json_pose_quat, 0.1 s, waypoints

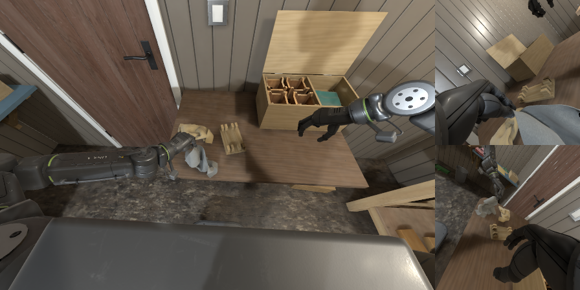R 408 -278 243, 0 0 -100, 43 90 0, 42, tips 13 12 104, 20 66 105, 6 67 105, -8 34 55, -18 33 50. L 425 113 125, 39 -27 -88, -72 50 -48, 0, tips 10 -37 105, 19 -42 106, 4 -42 107, -8 -36 47, -18 -35 43. Base. Head 3 57. Camera 122 3 613, 54 3 -84, 5 -100 0
{"right": {"position": [0.408, -0.278, 0.243], "rotation": [0.000, -0.220, -0.975, 0.000], "gripper": 0.042, "thumb": [0.013, 0.012, 0.104], "index": [0.020, 0.066, 0.105], "middle": [0.006, 0.067, 0.105], "ring": [-0.008, 0.034, 0.055], "little": [-0.018, 0.033, 0.050]}, "left": {"position": [0.425, 0.113, 0.125], "rotation": [0.113, -0.447, 0.860, -0.218], "gripper": 0.000, "thumb": [0.010, -0.037, 0.105], "index": [0.019, -0.042, 0.106], "middle": [0.004, -0.042, 0.107], "ring": [-0.008, -0.036, 0.047], "little": [-0.018, -0.035, 0.043]}, "base": [0.000, 0.000, 0.000], "head": [0.051, 1.002]}

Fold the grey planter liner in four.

{"right": {"rotation": [0.002, -0.217, -0.976, 0.000], "thumb": [0.013, 0.011, 0.105], "index": [0.020, 0.066, 0.106], "middle": [0.005, 0.067, 0.105], "ring": [-0.009, 0.034, 0.054]}, "left": {"position": [0.432, 0.112, 0.149], "rotation": [0.100, -0.450, 0.866, -0.193], "gripper": 0.001, "thumb": [0.015, -0.059, 0.097], "index": [0.017, -0.031, 0.101], "middle": [0.004, -0.031, 0.100], "ring": [-0.009, -0.036, 0.046], "little": [-0.018, -0.034, 0.043]}, "base": [0.000, 0.001, 0.000], "head": [0.051, 0.997]}
